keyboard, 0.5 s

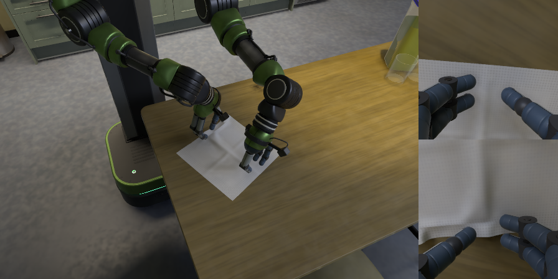R -10 676 618, -1 100 0, -69 0 -72, 25, tips 0 -22 145, 12 21 146, -12 20 146. L 126 677 486, 0 100 0, -70 0 -72, 27, tips 0 23 145, 12 -22 147, -12 -22 147. Camera 1463, 0 76 65, 100 1 0

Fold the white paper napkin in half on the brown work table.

R> a1 f21 w1 z3 L> f20
